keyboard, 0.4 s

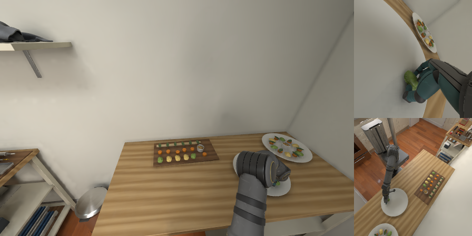R 551 681 416, 10 99 -12, 79 0 62, 15, tips 14 20 92, 14 58 93, 5 37 61. Base. Camera 689, 0 52 85, 100 0 0

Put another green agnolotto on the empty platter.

> a5 r22 w1 q1 z25 thumb -1 -11 2 index 0 15 2
